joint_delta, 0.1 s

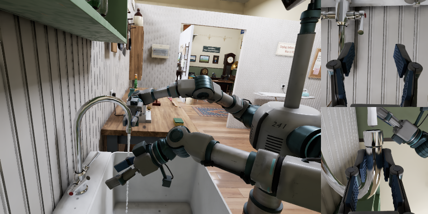R joints 123 -16 139 65 -62 -99 -113, 676 -75 1106, 22 95 -24, -97 23 1, 22. L joints 109 37 -104 92 -124 47 -120, 714 136 1023, 79 -20 -58, 24 97 0, 60. Torso joints 285. Base. Camera 686 566 1352, -19 -94 -27, -98 18 8

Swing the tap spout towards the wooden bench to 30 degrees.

R498499501496505510502490 L499499500497502498498500 B500500500
